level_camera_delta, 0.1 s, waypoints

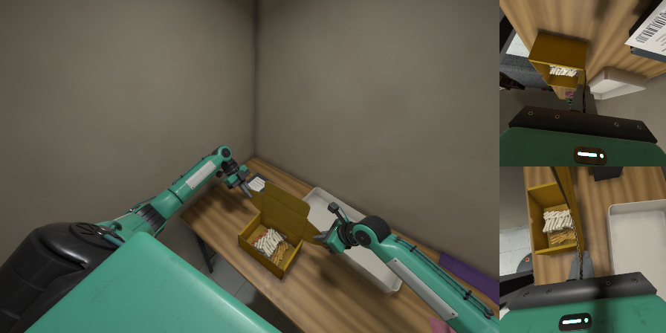R 245 661 337, -39 85 36, 66 -2 75, 2. L 0 663 536, 57 71 -42, 61 -2 80, 2. Base. Camera 842, 0 68 73, 100 0 0

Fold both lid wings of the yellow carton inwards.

R497500497500507501498 L497500495500494500498 B500500500
